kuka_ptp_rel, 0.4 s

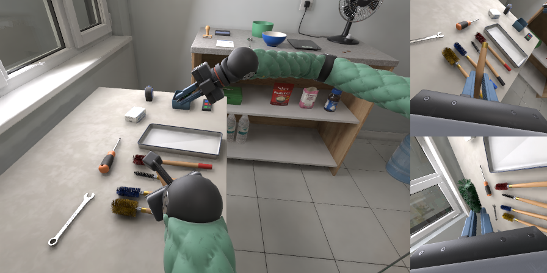R joints 81 61 -71 114 -128 59 -33, 865 -299 255, 81 18 -56, -57 4 -82, 11. L joints 82 39 -81 109 -109 48 31, 817 -27 159, 43 -62 -66, -73 -67 16, 16. Torso joints 500. Camera 680 309 577, 14 -79 -59, -98 -20 4

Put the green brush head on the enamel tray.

R: PTP_REL {A1 -2.80, A2 -1.67, A3 1.80, A4 -5.23, A5 2.26, A6 1.54, A7 15.08}
R: GRIP(0.0)
L: PTP_REL {A1 1.59, A2 -3.47, A3 -2.12, A4 1.75, A5 -11.73, A6 15.78, A7 25.27}
L: GRIP(0.0)
SET_torso({t1 4.4})
